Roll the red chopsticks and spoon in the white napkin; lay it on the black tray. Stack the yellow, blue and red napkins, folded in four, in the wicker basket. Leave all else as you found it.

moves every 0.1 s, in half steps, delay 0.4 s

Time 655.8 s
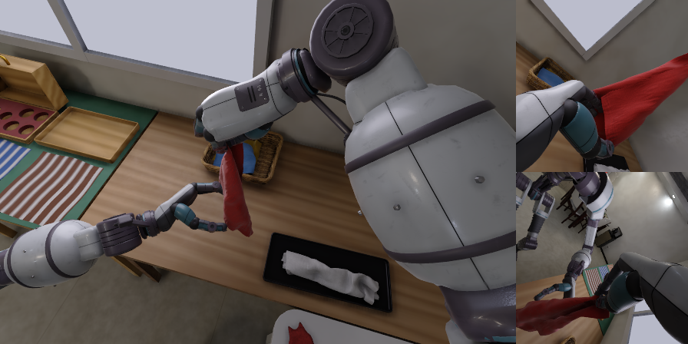C554 R493582327477590537405488471000t519547654i530562655m506561655e567574223 L490647326597510477477500403068t521486653i530398654m505398655e325672285

L496492505499514498500
L496492505501512497500
L495492503501512497500
L495492503499510498500
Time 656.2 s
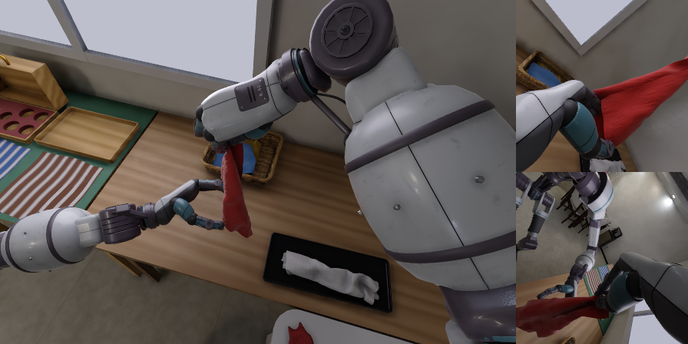C554 R493582327478590537405488471000t519547654i530562655m506561655e567574223 L489646326594506467467500406068t521486653i530398654m505398655e321663293

hold
hold
hold
hold
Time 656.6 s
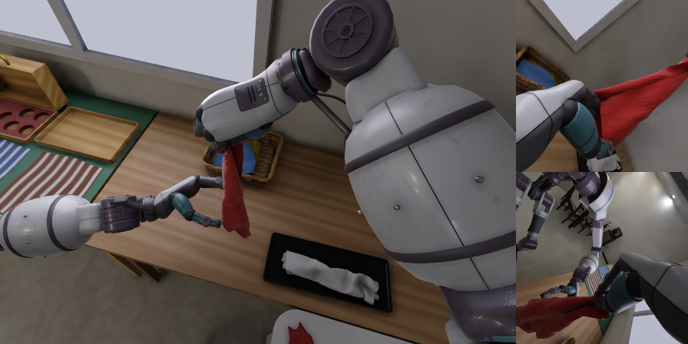C554 R493582327477590537405488471000t519547654i530562655m506561655e567574223 L488644327591504459458500409068t521486653i530398654m505398655e318653301

hold
hold
hold
hold
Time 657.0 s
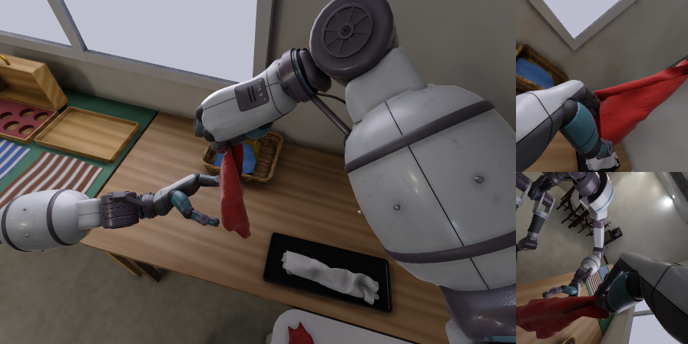C554 R493582327477590537405488471000t519547654i530562655m506561655e567574223 L488643327590504457457500410068t521486653i530398654m505398655e317650303

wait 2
L499496498500506500500
L499494498500510500500
L499490498501512502500
L497494495502512503500
L497492495502512503500
L494494494501512502500
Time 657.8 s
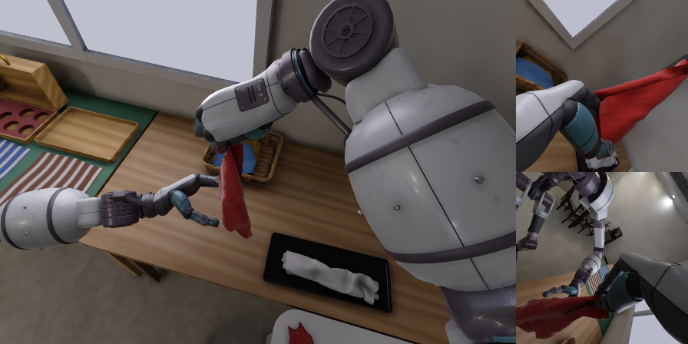C554 R493582327477590537405488471000t519547654i530562655m506561655e567574223 L487643327589504454454500411068t521486653i530398654m505398655e317649304

L494494494501512502500
L493496493502512503500
L494496490503510505500
L493496488503510505500
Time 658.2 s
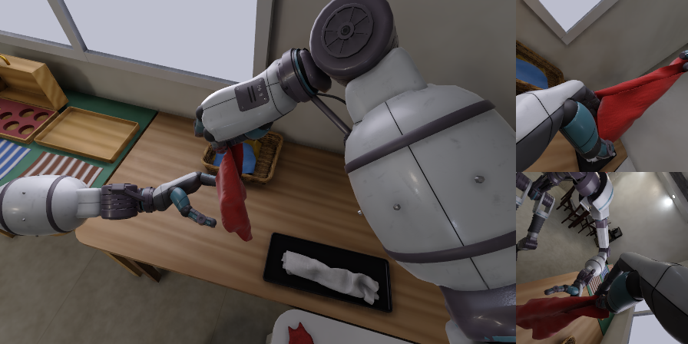C554 R493582327477590537405488471000t519547654i530562655m506561655e567574223 L487641326585505447447500415068t521486653i530398654m505398655e316637312

L492498486504508502500
L492498486504508502500
L492500484502508503500
L492496486502508503500
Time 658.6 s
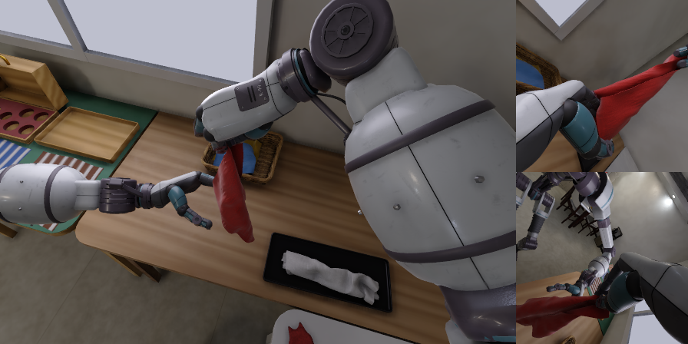C554 R493582327477590537405488471000t519547654i530562655m506561655e567574223 L485641324580508441441500419068t521486653i530398654m505398655e316625318

L492500486502506503500
L493498488502506503500
L495500491
hold
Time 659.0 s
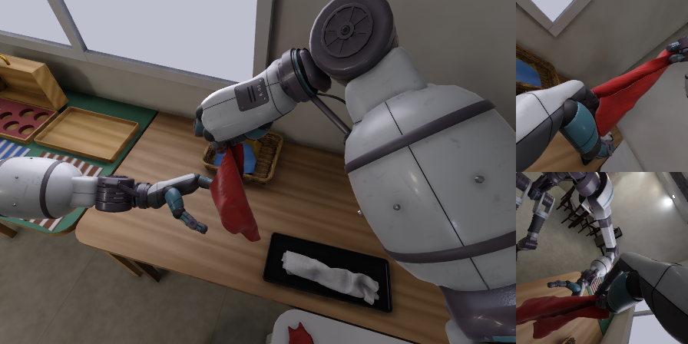C554 R493582327477590537405488471000t519547654i530562655m506561655e567574223 L483640320577510437437500423068t521486653i530398654m505398655e315618321

hold
hold
hold
hold
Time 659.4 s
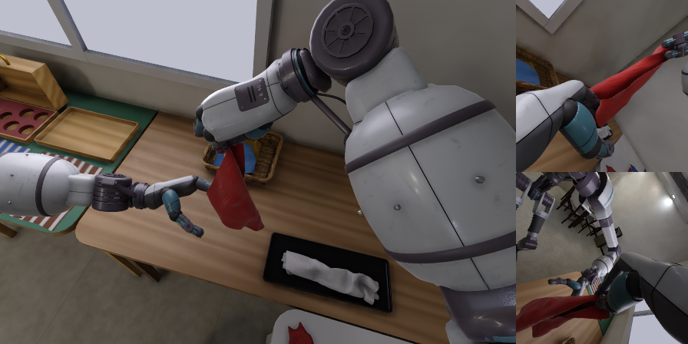C554 R493582327477590537405488471000t519547654i530562655m506561655e567574223 L482640318575512435434500425068t521486653i530398654m505398655e315612322

hold
hold
hold
hold
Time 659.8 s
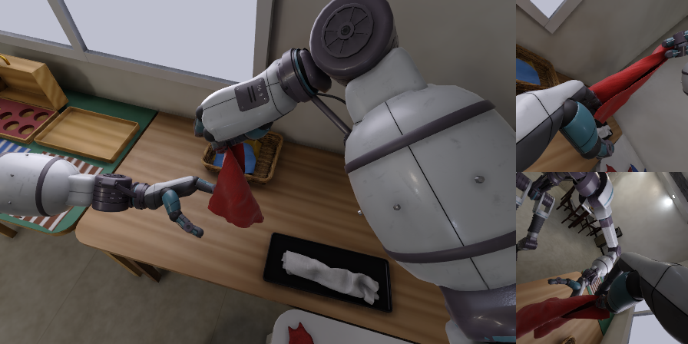C554 R493582327477590537405488471000t519547654i530562655m506561655e567574223 L482640318575512435434500425068t521486653i530398654m505398655e315612322

hold
hold
hold
hold
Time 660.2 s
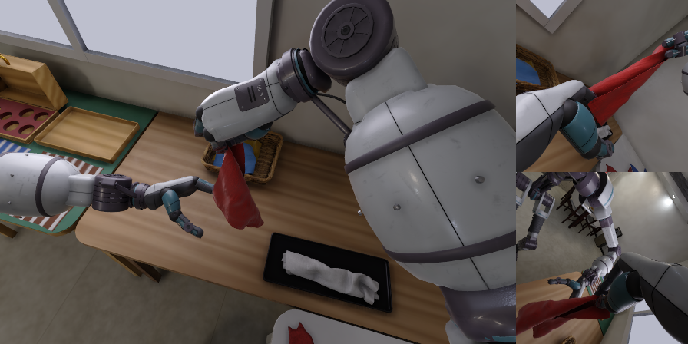C554 R493582327477590537405488471000t519547654i530562655m506561655e567574223 L482640318575512435434500425068t521486653i530398654m505398655e315612322

hold
hold
hold
hold
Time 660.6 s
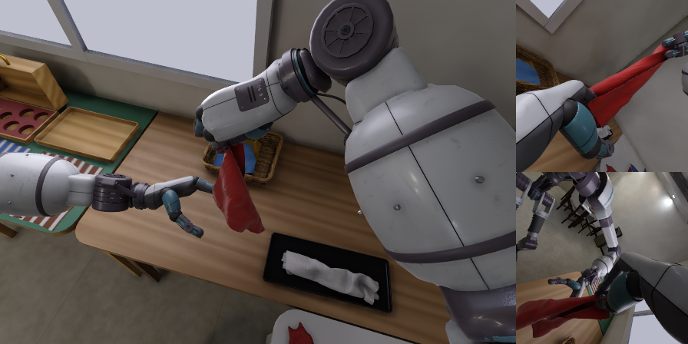C554 R493582327477590537405488471000t519547654i530562655m506561655e567574223 L482640318575512435434500425068t521486653i530398654m505398655e315612322

hold
hold
hold
hold
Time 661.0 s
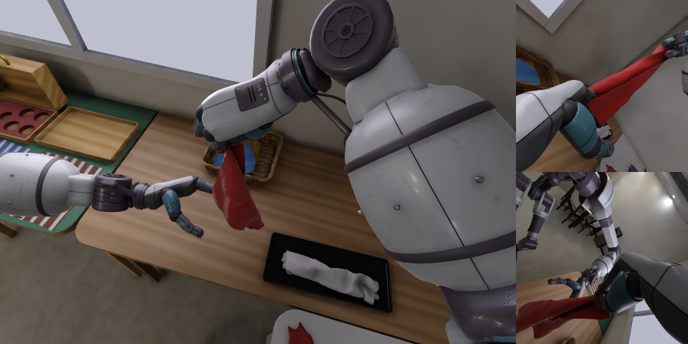C554 R493582327477590537405488471000t519547654i530562655m506561655e567574223 L482640318575512435434500425068t521486653i530398654m505398655e315612322

hold
hold
hold
hold
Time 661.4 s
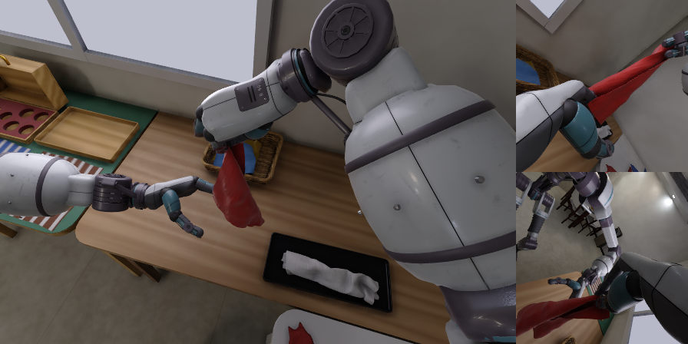C554 R493582327477590537405488471000t519547654i530562655m506561655e567574223 L482640318575512435434500425068t521486653i530398654m505398655e315612322

hold
hold
hold
hold
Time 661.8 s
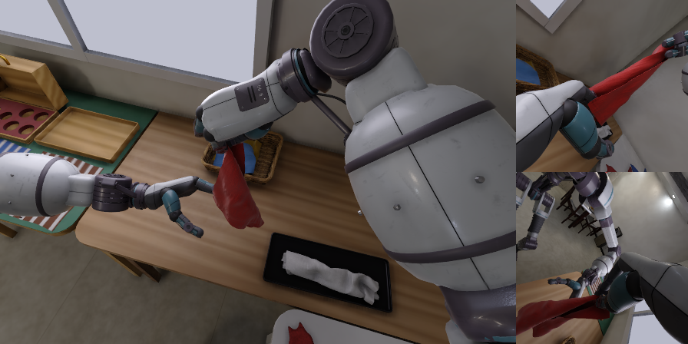C554 R493582327477590537405488471000t519547654i530562655m506561655e567574223 L482640318575512435434500425068t521486653i530398654m505398655e315612322

hold
hold
hold
hold
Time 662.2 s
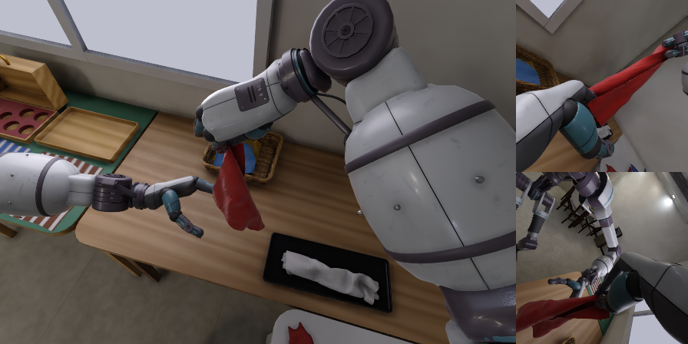C554 R493582327477590537405488471000t519547654i530562655m506561655e567574223 L482640318575512435434500425068t521486653i530398654m505398655e315612322

L494498499
L489498497503500501500
R500500500 L486498497504500502500
L486496497502500503500
L485496498502500503500
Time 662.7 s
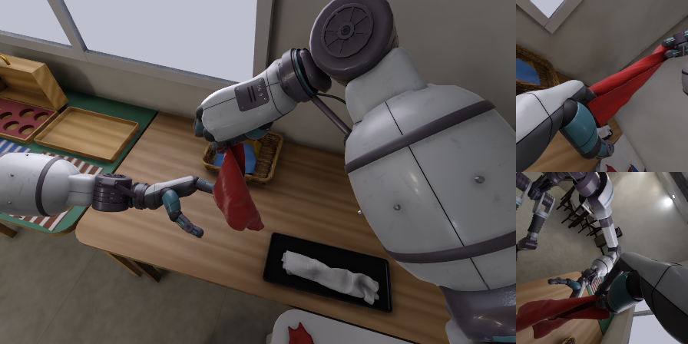C554 R493582327477590537405488471000t519547654i530562655m506561655e567574223 L482640318575512435434500425068t521486653i530398654m505398655e315612322

L483496499505500504500
L482498497505500504500
L482496497503500505500
L483498499502500503500
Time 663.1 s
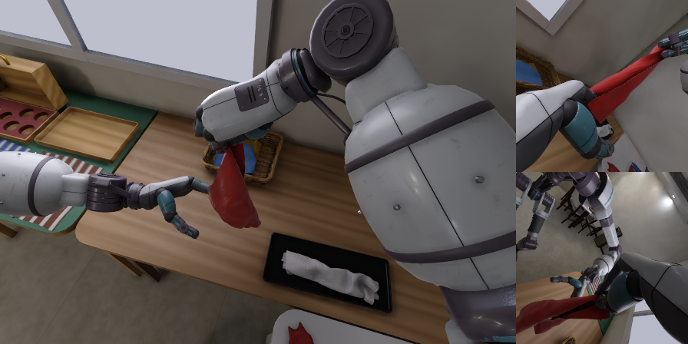C554 R493582327477590537405488471000t519547654i530562655m506561655e567574223 L479639318575514435434500425068t521486653i530398654m505398655e312610322

L483498499504500502500
L486498497504500502500
L489496497502500503500
L493500500
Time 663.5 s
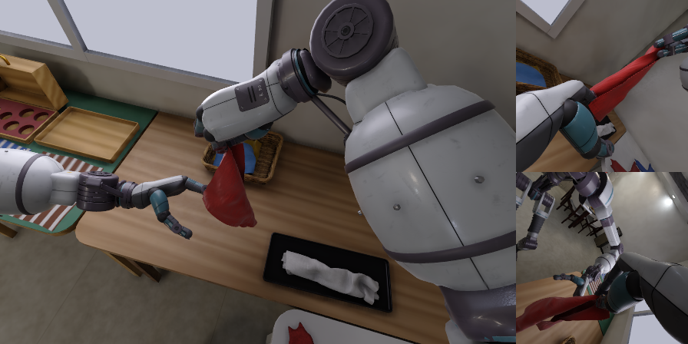C554 R493582327477590537405488471000t519547654i530562655m506561655e567574223 L475639317574518436435500424068t521486653i530398654m505398655e309606321

hold
hold
hold
hold
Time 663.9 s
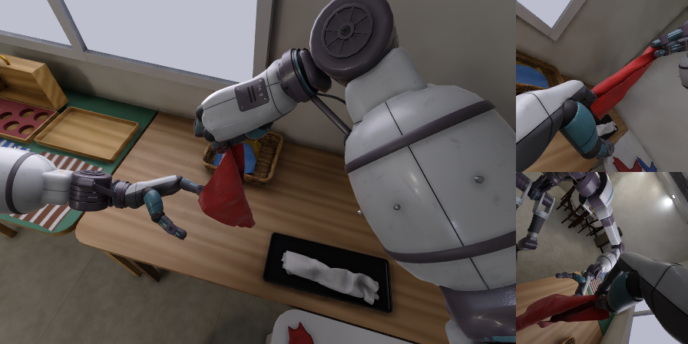C554 R493582327477590537405488471000t519547654i530562655m506561655e567574223 L472639317574521436435500424068t521486653i530398654m505398655e306603320

hold
hold
hold
hold
hold
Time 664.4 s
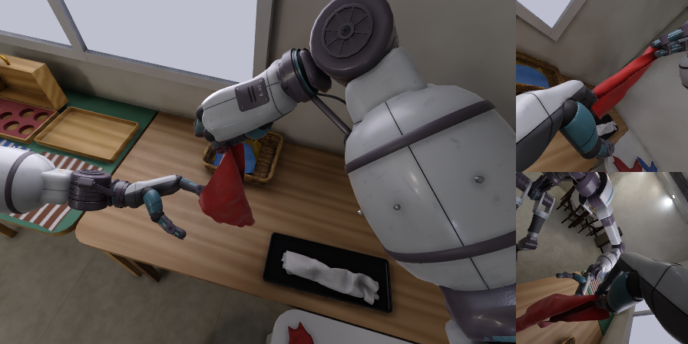C554 R493582327477590537405488471000t519547654i530562655m506561655e567574223 L472639317574521436435500424068t521486653i530398654m505398655e306602320

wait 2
L497498502
L493498504
L493496507
L493496507
L493496507
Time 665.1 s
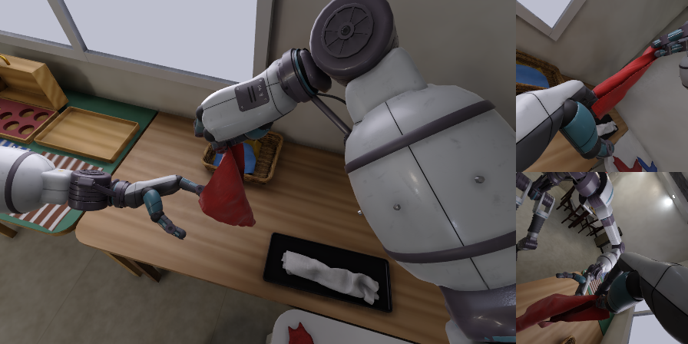C554 R493582327477590537405488471000t519547654i530562655m506561655e567574223 L472639317574521436435500424068t521486653i530398654m505398655e306602320

L491496508
L493496507
L494498506
L495498503
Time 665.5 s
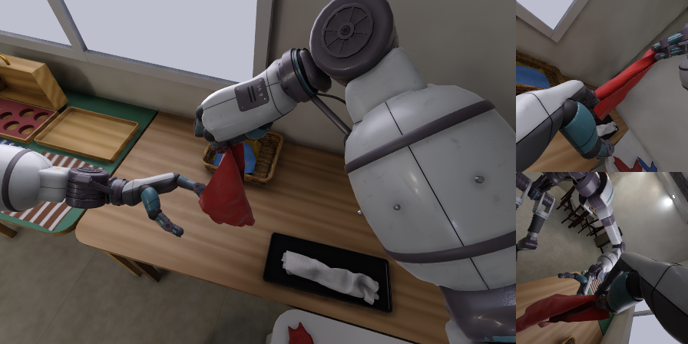C554 R493582327477590537405488471000t519547654i530562655m506561655e567574223 L471638318574521436435500424068t521486653i530398654m505398655e305600320

hold
hold
hold
hold
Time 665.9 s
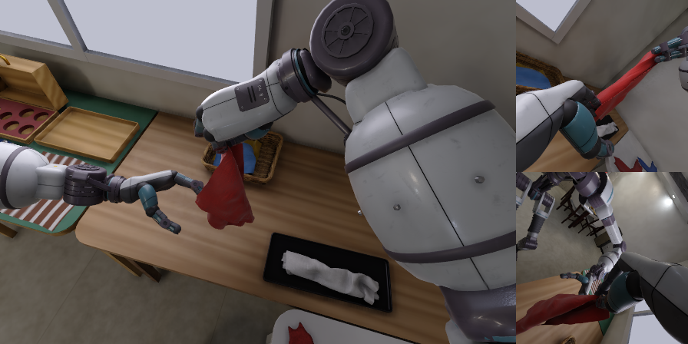C554 R493582327477590537405488471000t519547654i530562655m506561655e567574223 L469637319574521436435500424068t521486653i530398654m505398655e304599320

hold
hold
hold
hold
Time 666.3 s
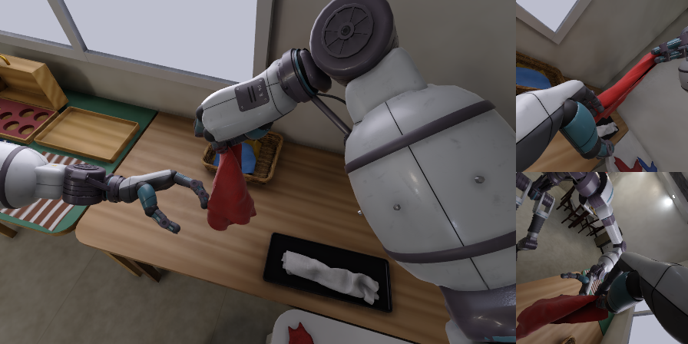C554 R493582327477590537405488471000t519547654i530562655m506561655e567574223 L469637319574521436435500424068t521486653i530398654m505398655e304598319

hold
hold
hold
hold
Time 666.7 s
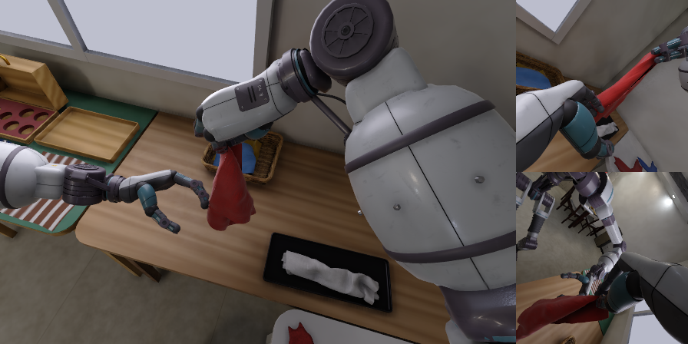C554 R493582327477590537405488471000t519547654i530562655m506561655e567574223 L469637319574521436435500424068t521486653i530398654m505398655e304598319

hold
hold
hold
hold
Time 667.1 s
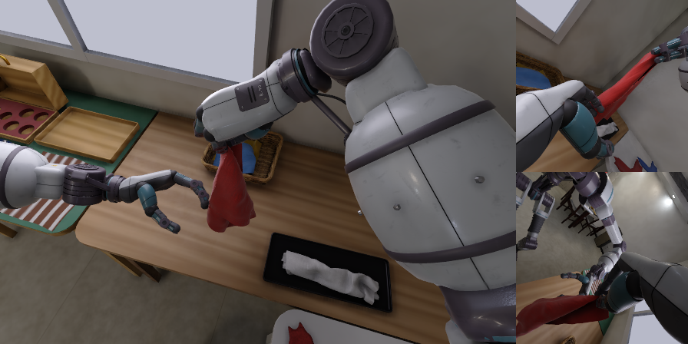C554 R493582327477590537405488471000t519547654i530562655m506561655e567574223 L469637319574521436435500424068t521486653i530398654m505398655e304598319

hold
hold
hold
hold
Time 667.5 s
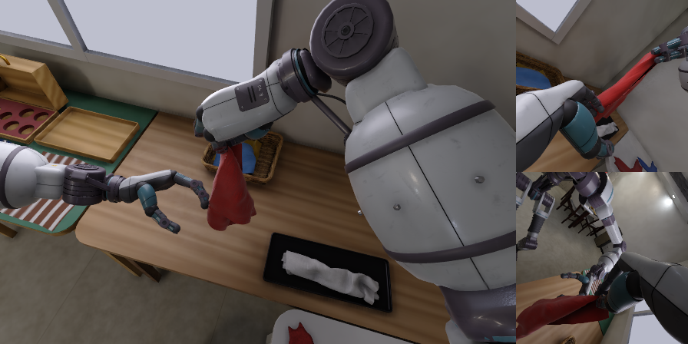C554 R493582327477590537405488471000t519547654i530562655m506561655e567574223 L469637319574521436435500424068t521486653i530398654m505398655e304598319

hold
hold
hold
L499508491500496500500
